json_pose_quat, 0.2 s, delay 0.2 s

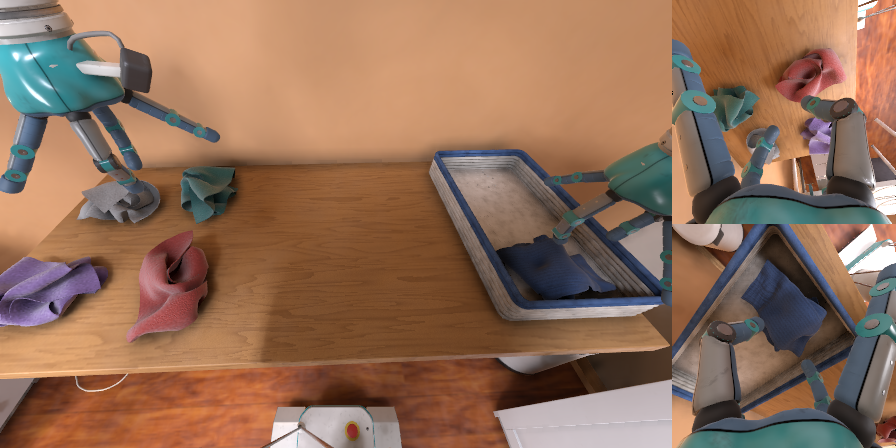R 363 -348 100, 1 0 -100, -7 100 0, 63, tips 0 -37 124, 98 0 107, 0 39 123, -98 0 107. L 396 243 186, -1 -1 -100, -86 -51 1, 36, tips 0 33 123, 98 0 107, 0 -17 123, -99 0 106. Base. Head 0 48. Camera 155 0 354, 67 0 -74, 0 -100 0
{"right": {"position": [0.363, -0.348, 0.100], "rotation": [0.006, -0.036, 0.999, 0.001], "gripper": 0.063, "thumb": [0.000, -0.037, 0.124], "index": [0.098, 0.000, 0.107], "middle": [0.000, 0.039, 0.123], "ring": [-0.098, 0.000, 0.107]}, "left": {"position": [0.396, 0.243, 0.186], "rotation": [0.005, 0.868, -0.497, 0.000], "gripper": 0.036, "thumb": [0.000, 0.033, 0.123], "index": [0.098, 0.000, 0.107], "middle": [0.000, -0.017, 0.123], "ring": [-0.099, 0.000, 0.106]}, "base": [0.000, 0.000, 0.000], "head": [0.001, 0.838]}

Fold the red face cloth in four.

{"right": {"position": [0.368, -0.341, 0.116], "rotation": [0.005, -0.048, 0.999, 0.001], "index": [0.098, 0.000, 0.106], "middle": [0.000, 0.040, 0.123], "ring": [-0.098, 0.000, 0.106]}, "left": {"gripper": 0.037, "index": [0.099, 0.000, 0.106]}, "head": [0.002, 0.838]}
